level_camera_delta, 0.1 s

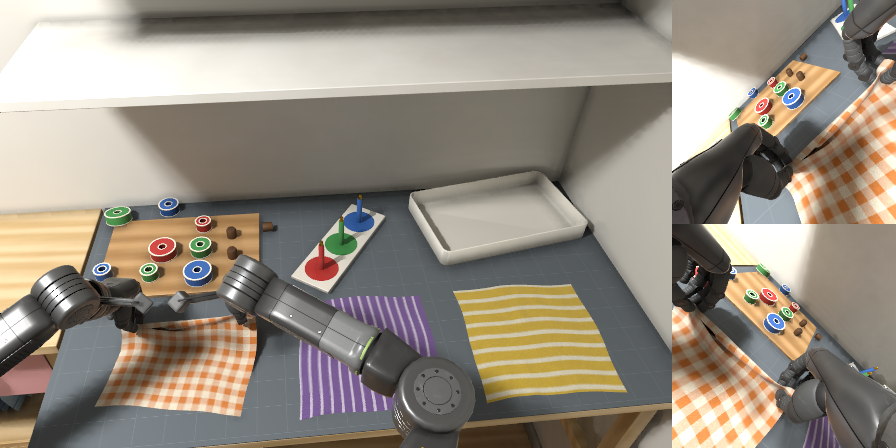R -167 799 635, 0 100 0, -27 0 96, 4, tips 16 44 121, 21 57 124, 4 68 124, -12 61 121, -28 90 109. L -361 805 621, 0 100 -1, -8 -1 -100, 0, tips 16 -43 121, 21 -57 124, 4 -55 124, -12 -53 122, -28 -55 109. Base. Camera 855, 0 67 74, 100 -1 0

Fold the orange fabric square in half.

R502495498500500500496t501503499i500495498m500500500r500500500l500500500 L499494496500500500501t500495498i501504499m500502499r500500500l500499500 B500500500
